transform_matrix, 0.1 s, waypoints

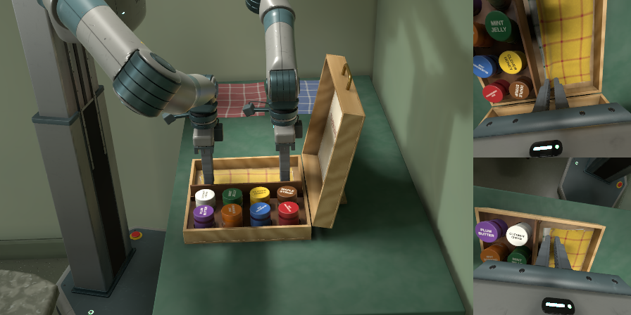R 377 -233 855, 0 0 -100, -22 97 0, 11. L 567 -190 854, 0 0 -100, -23 97 0, 11. Base. Camera 811 -1515 1751, -23 82 -52, 97 24 -5
right matrix: -0.975 -0.223 -0.003 0.377 -0.224 0.975 0.004 -0.233 0.002 0.004 -1.000 0.855; gripper: 0.011
left matrix: -0.974 -0.225 0.005 0.567 -0.225 0.974 0.000 -0.190 -0.005 -0.001 -1.000 0.854; gripper: 0.011
base: 0.000 0.000 0.000

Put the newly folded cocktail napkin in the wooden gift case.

right matrix: -0.975 -0.222 -0.002 0.368 -0.222 0.975 0.004 -0.196 0.001 0.004 -1.000 0.855; gripper: 0.007
left matrix: -0.975 -0.223 -0.005 0.560 -0.223 0.975 0.002 -0.153 0.005 0.003 -1.000 0.852; gripper: 0.006
